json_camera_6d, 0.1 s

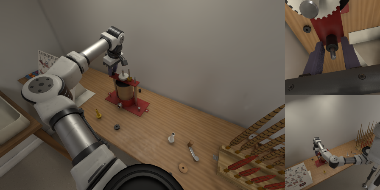R -181 -140 701, -27 57 78, -51 61 -61, 30. Base. Camera 618, 0 -71 -70
{"arm": {"position": [-0.181, -0.140, 0.701], "rotation": [0.820, 0.558, -0.128, -0.507, 0.605, -0.614], "gripper": 0.030}, "base": [0.000, 0.000, 0.000]}

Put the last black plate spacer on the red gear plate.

{"arm": {"position": [-0.181, -0.145, 0.696], "rotation": [0.820, 0.557, -0.128, -0.507, 0.605, -0.614], "gripper": 0.030}, "base": [0.000, 0.000, 0.000]}
